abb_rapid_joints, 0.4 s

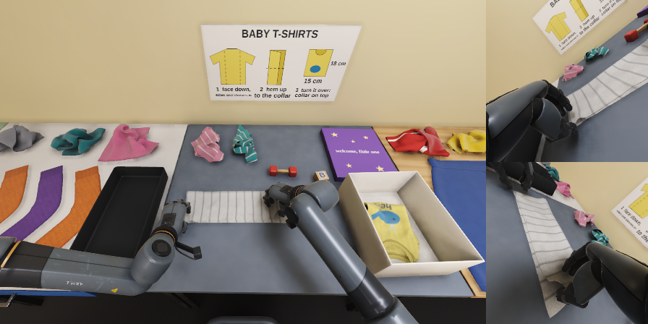R joints -2 22 -28 114 22 -63 -7, 484 -110 17, 2 1 -100, 78 63 3, 34, tips 17 21 123, 26 70 124, 6 73 124, -15 70 121. L joints 43 70 -107 122 -32 -69 127, 440 188 30, 36 1 -93, -93 -6 -36, 24, tips 17 -27 123, 25 -67 124, 6 -67 124, -14 -67 121. Torso joints 686. Base. Head 0 49. Camera 128 0 659, 66 0 -75, 0 -100 0
T_ROB_R: MoveAbsJ [-2.2,21.6,-27.6,114.1,22.1,-62.8,-6.6], vmax, fine, tool0;
T_ROB_R: g_MoveTo 34.0;
T_ROB_R: Set_thumb [16.9,20.9,122.9];
T_ROB_R: Set_index [25.6,69.9,124.1];
T_ROB_R: Set_middle [5.6,72.7,124.1];
T_ROB_R: Set_ring [-14.7,70.2,121.0];
T_ROB_L: MoveAbsJ [43.4,70.1,-107.1,121.8,-31.9,-69.4,127.2], vmax, fine, tool0;
T_ROB_L: g_MoveTo 23.8;
T_ROB_L: Set_thumb [17.0,-26.7,123.4];
T_ROB_L: Set_index [25.4,-67.4,124.2];
T_ROB_L: Set_middle [5.6,-66.6,124.1];
T_ROB_L: Set_ring [-14.4,-67.4,121.0];
Set_torso [686.3];
Set_base [0.0,0.0,0.0];
Set_head [0.1,48.7];

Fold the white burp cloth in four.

T_ROB_R: MoveAbsJ [-1.2,22.3,-26.8,117.8,23.1,-66.8,-5.4], vmax, fine, tool0;
T_ROB_R: g_MoveTo 40.0;
T_ROB_R: Set_thumb [17.1,18.6,123.4];
T_ROB_R: Set_index [26.5,75.3,124.7];
T_ROB_R: Set_middle [5.6,75.0,124.8];
T_ROB_R: Set_ring [-15.6,75.3,121.0];
T_ROB_L: MoveAbsJ [43.1,74.4,-106.9,127.9,-32.4,-70.6,125.4], vmax, fine, tool0;
T_ROB_L: g_MoveTo 24.1;
T_ROB_L: Set_thumb [17.1,-26.5,123.5];
T_ROB_L: Set_index [25.5,-67.4,124.2];
T_ROB_L: Set_middle [5.6,-66.7,124.1];
T_ROB_L: Set_ring [-14.6,-67.6,121.0];
Set_base [-0.1,0.0,0.0];
Set_head [0.0,48.7];
